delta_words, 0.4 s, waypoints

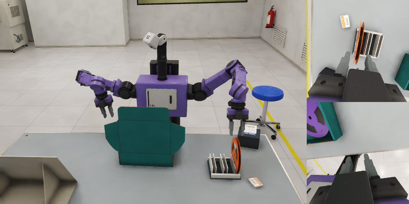R -289 762 1469, 18 98 7, -98 18 11, 34. L 389 737 1191, -2 97 -24, -100 0 7, 42. Base. Camera 1744, -1 42 91, 100 3 0

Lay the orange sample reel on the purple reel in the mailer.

R right 0 L left 2 down 62 near 16 tipaway 0 B500500500
